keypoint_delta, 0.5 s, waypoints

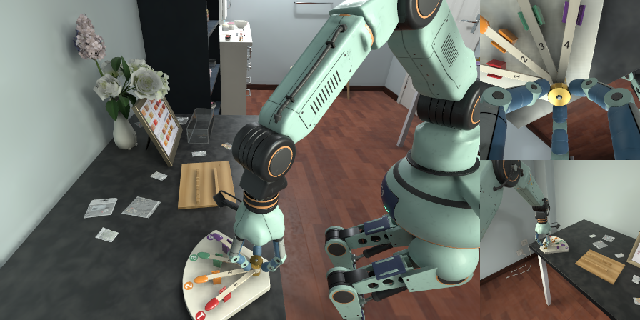R 39 464 364, 1 100 0, 90 0 45, 25, tips 0 -22 147, 17 10 147, -17 9 147. Base. Camera 1256, 1 53 85, 100 -1 0

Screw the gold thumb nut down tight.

R500500499515499513485499487t500515494i483490491m515491491 B499500500
